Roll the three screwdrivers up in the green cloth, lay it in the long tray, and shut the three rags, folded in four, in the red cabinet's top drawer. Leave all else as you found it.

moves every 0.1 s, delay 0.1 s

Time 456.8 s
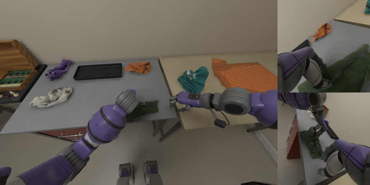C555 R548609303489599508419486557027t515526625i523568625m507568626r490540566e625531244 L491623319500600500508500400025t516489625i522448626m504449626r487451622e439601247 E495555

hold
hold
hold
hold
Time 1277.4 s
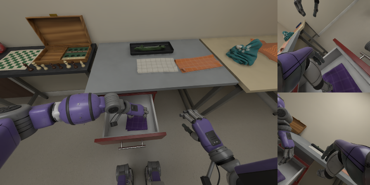C555 R550602283481574564479433571035t515522625i521571625m504572625r487572622e625538235 L498637301501599511400502492070t515496624i521411625m504411625r488411621e407568270 E495555

L499537493502500500500
L499537494e509513496
L499534495
L499528496
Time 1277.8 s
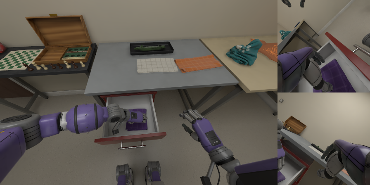C555 R550602283481574564479433571035t515522625i521571625m504572625r487572622e625538235 L497653298502599514400503492070t515496624i521411625m504411625r488411621e410575266 E495555

L500522498
L500517500
L500513500
L500510499
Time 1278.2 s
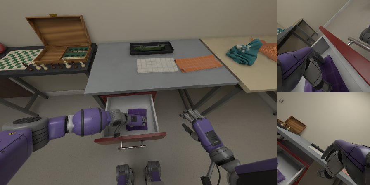C555 R550601283481574564479433571035t515522625i521571625m504572625r487572622e625538235 L497663297502599514400503492070t515496624i521411625m504411625r488411621e413578265 E495555

L500506500
L500503500
hold
hold
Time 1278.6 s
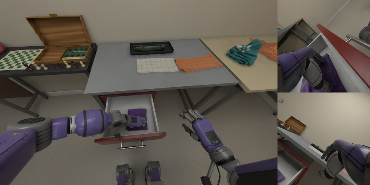C555 R550601283481574564479433571035t515522625i521571625m504572625r487572622e625538235 L497666297502599514400503492070t515496624i521411625m504411625r488411621e414579265 E495555

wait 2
L500501500
L500502500
L501502500
L500502500
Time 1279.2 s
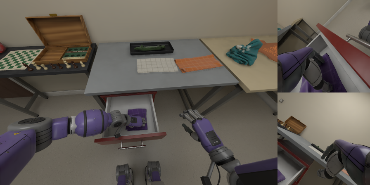C555 R550601283481574564479433571035t515522625i521571625m504572625r487572622e625538235 L497666297501599514400503492070t515496624i521411625m504411625r488411621e415579265 E495555

hold
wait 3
L500501500
L500502500
L501502500
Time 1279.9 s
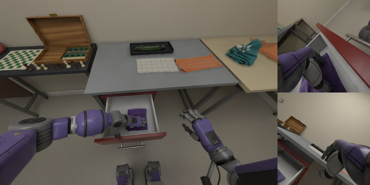C555 R550601283481574564479433571035t515522625i521571625m504572625r487572622e625538235 L497667297501599514400503492070t515496624i521411625m504411625r488411621e415579265 E495555

hold
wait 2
L499501500
L500502500
L500502500
